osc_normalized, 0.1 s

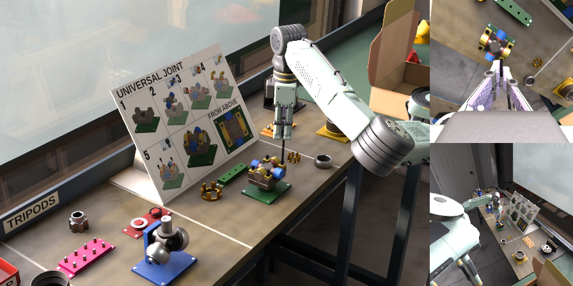R 592 38 169, 0 0 -100, 9 -100 0, 4. Base. Camera 497 1368 876, 17 -86 -49, -98 -20 0

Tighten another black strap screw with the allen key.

[-0.006, -0.006, 0.000, 0.012, -0.001, -0.324, 1.00, 0.000, 0.000, 0.000]
